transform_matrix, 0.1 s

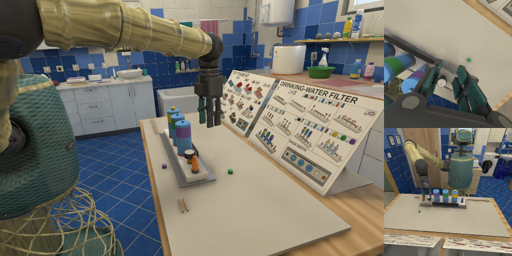R 765 -138 186, 0 1 -100, 43 -90 -1, 35. Base. Camera 671 -818 431, 4 93 -37, 100 -7 -5
matrix: 0.901 0.434 -0.003 0.765 0.434 -0.901 0.010 -0.138 0.002 -0.010 -1.000 0.186; gripper: 0.035
base: 0.000 0.000 0.000

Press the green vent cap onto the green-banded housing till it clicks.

matrix: 0.901 0.434 0.003 0.792 0.434 -0.901 0.005 -0.174 0.005 -0.003 -1.000 0.145
